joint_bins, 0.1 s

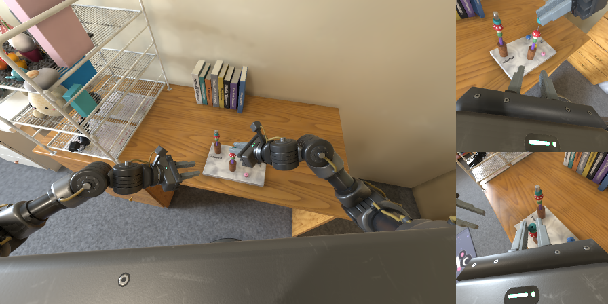R joints 23 25 -35 122 -56 -48 -113, 487 -50 927, 54 60 -59, 74 -67 0, 18. L joints 25 48 -54 125 -33 -22 -126, 420 99 906, 36 -77 -53, -90 -43 0, 32. Torso joints 784. Camera 120 -3 1469, 54 -3 -84, -6 -100 0

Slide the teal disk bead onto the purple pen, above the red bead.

128 128 128 128 128 128 128 30 128 128 128 128 128 128 128 74 128
